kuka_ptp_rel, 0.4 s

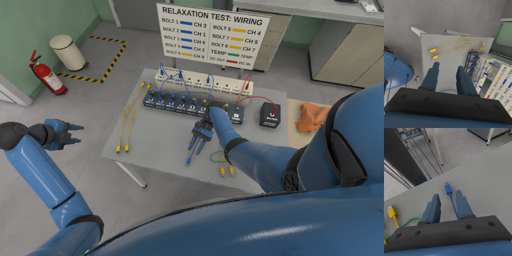R joints 11 23 46 35 -110 42, 424 -162 902, -48 65 -59, 80 59 0, 36. L joints 17 14 112 26 -106 -134, 556 265 1124, 40 -32 -86, 67 -54 51, 40. Torso joints 838. Base. Head -21 60. Camera 92 -24 1747, 46 -18 -87, -36 -93 0

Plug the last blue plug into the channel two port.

R: PTP_REL {A1 -2.86, A2 -1.82, A3 -2.70, A4 1.54, A5 4.76, A6 -0.55}
R: GRIP(30.6)
L: PTP_REL {A1 -0.06, A2 -0.02, A3 0.04, A4 -0.04, A5 0.00, A6 0.05}
